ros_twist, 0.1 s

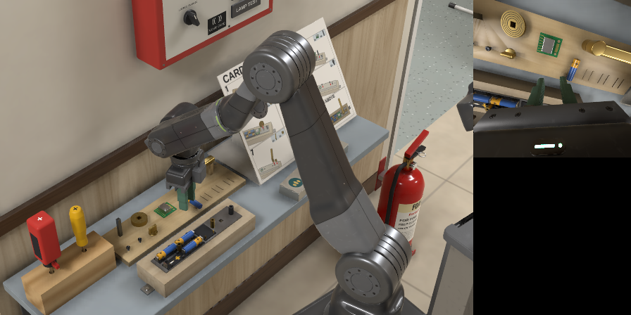R 529 124 69, 0 0 -100, 51 -86 0, 28. Base. Camera -528 786 1204, 62 -47 -63, -60 -80 1

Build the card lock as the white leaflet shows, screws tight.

twist: {linear: {x: 0.067, y: -0.083, z: -0.030}, angular: {x: 0.03, y: 0.03, z: -0.80}}
gripper: {position: 0.028}
cmd_vel: {linear: {x: 0.000, y: 0.000}, angular: {z: 0.00}}
